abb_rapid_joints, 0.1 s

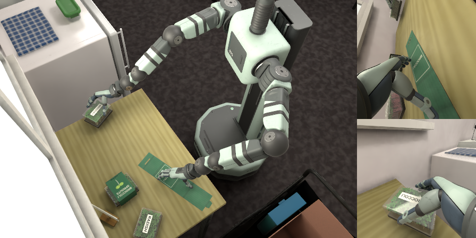R joints 96 -9 15 42 20 8 63, 782 -80 82, 60 50 -63, 64 -77 -1, 81, tips 12 -11 103, 17 83 106, 3 83 105, -11 83 102. L joints 108 62 37 95 12 4 -108, 550 362 6, 24 25 -94, -73 68 -1, 81, tips 12 31 88, 18 -110 90, 3 -110 91, -11 -111 88. Torso joints 682. Base. Camera 701 790 1297, -18 -48 -86, -94 35 0
T_ROB_R: MoveAbsJ [95.6,-9.4,14.5,41.9,19.9,8.2,62.9], vmax, fine, tool0;
T_ROB_R: g_MoveTo 80.6;
T_ROB_R: Set_thumb [12.4,-11.0,103.0];
T_ROB_R: Set_index [17.3,83.1,106.1];
T_ROB_R: Set_middle [2.6,82.7,105.2];
T_ROB_R: Set_ring [-10.5,83.5,102.3];
T_ROB_L: MoveAbsJ [108.5,62.0,37.4,94.9,12.4,4.2,-108.3], vmax, fine, tool0;
T_ROB_L: g_MoveTo 80.6;
T_ROB_L: Set_thumb [12.3,31.4,88.4];
T_ROB_L: Set_index [17.7,-110.3,89.8];
T_ROB_L: Set_middle [3.2,-110.5,90.6];
T_ROB_L: Set_ring [-10.8,-111.2,87.5];
Set_torso [681.5];
Set_base [0.0,0.0,0.0];

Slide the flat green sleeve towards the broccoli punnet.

T_ROB_R: MoveAbsJ [95.7,-9.4,14.5,41.9,19.9,8.2,62.9], vmax, fine, tool0;
T_ROB_R: g_MoveTo 66.4;
T_ROB_R: Set_thumb [11.7,1.0,106.1];
T_ROB_R: Set_index [17.6,77.1,107.9];
T_ROB_R: Set_middle [2.5,77.7,105.2];
T_ROB_R: Set_ring [-10.5,82.4,102.5];
T_ROB_L: MoveAbsJ [106.9,61.6,37.2,94.3,10.9,4.8,-108.0], vmax, fine, tool0;
T_ROB_L: Set_thumb [12.1,30.7,89.1];
T_ROB_L: Set_index [17.7,-110.0,89.9];
T_ROB_L: Set_middle [3.3,-110.6,90.4];
T_ROB_L: Set_ring [-10.6,-110.9,88.0];
Set_base [-0.1,0.0,0.0];
